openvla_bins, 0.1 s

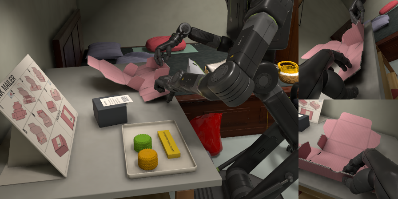R 68 -184 1552, -8 99 -6, -98 -9 -16, 0, tips 16 40 123, 24 51 125, 5 53 123, -10 43 55, -22 42 50. L 69 -20 1304, -16 65 75, 38 74 -56, 47, tips 15 -16 124, 24 -78 126, 6 -78 125, -10 -40 66, -22 -39 60. Base. Camera 1333, -3 -92 -40

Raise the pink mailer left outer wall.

129 128 128 128 128 128 0 128 128 128 128 128 128 128 128 128 128 128 128 128 128 128 125 125 136 128 128 128 125 128 128 128 128 128 128 128 128 128 128 128 128 128 128 128 128 128 128
